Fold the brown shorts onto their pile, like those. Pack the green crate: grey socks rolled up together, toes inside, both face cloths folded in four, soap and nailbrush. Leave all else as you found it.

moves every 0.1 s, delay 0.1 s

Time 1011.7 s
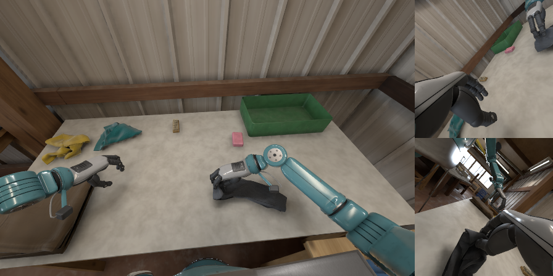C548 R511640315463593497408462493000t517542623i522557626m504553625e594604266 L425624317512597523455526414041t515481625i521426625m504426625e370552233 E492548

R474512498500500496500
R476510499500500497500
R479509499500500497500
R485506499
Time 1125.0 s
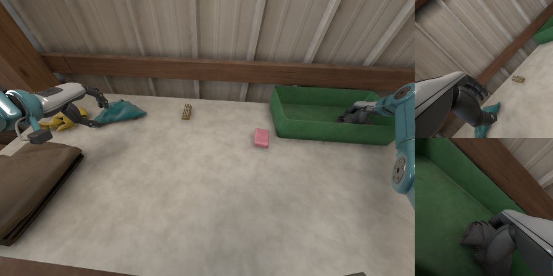C548 R650615371499600499521501598038t516519624i521573625m504573625e611571286 L428573338512591540475542413041t515481625i521426625m504426625e372545239 E492548

hold
hold
Rt500498500i500502500m500502500
Rt500497500i500503500m500503500
R500499500
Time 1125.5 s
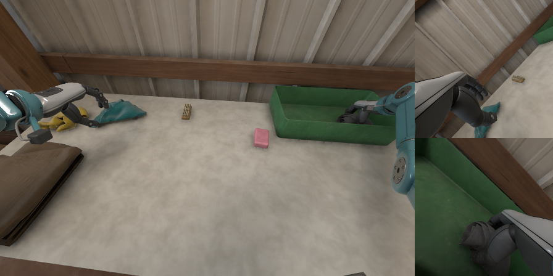C548 R650615371499600499521501598045t515517624i521577625m504577625e611571286 L428573338512591540475542413041t515481625i521426625m504426625e372545239 E492548

hold
Rt500498500i500502500m500502500
Rt500496500i500503500m500503500
R500499500i500503500m500503500
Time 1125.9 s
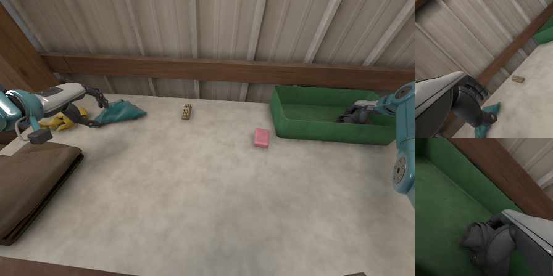C548 R650615371499600499521501598052t515513624i521580625m504580625e611571286 L428573338512591540475542413041t515481625i521426625m504426625e372545239 E492548

hold
Rt500498500i500502500m500502500
Rt500497500i500503500m500503500
R500499500i500503500m500503500
